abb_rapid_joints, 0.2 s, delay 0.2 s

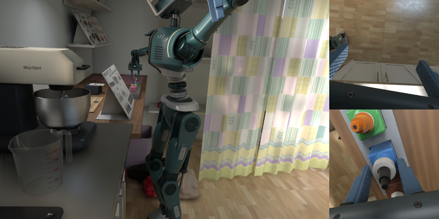R joints 94 124 -109 74 -87 74 -115, 61 -729 964, 0 0 -100, 90 -43 0, 42. L joints 27 141 -27 80 -63 116 -59, 143 607 1383, -29 13 -95, 42 91 0, 110. Torso joints 495. Base. Camera 533 1240 1321, -34 -89 -30, -94 34 5
T_ROB_R: MoveAbsJ [93.6,124.4,-109.0,74.3,-87.3,74.0,-115.1], vmax, fine, tool0;
T_ROB_R: g_MoveTo 41.6;
T_ROB_L: MoveAbsJ [26.9,141.2,-27.4,80.1,-63.2,115.6,-59.1], vmax, fine, tool0;
T_ROB_L: g_MoveTo 110.0;
Set_torso [495.4];
Set_base [0.0,0.0,0.0];

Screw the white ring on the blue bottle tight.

T_ROB_R: MoveAbsJ [94.4,124.6,-109.3,74.2,-87.9,74.2,-161.8], vmax, fine, tool0;
T_ROB_L: MoveAbsJ [27.0,141.1,-27.5,80.4,-63.2,115.4,-58.9], vmax, fine, tool0;
Set_torso [496.9];
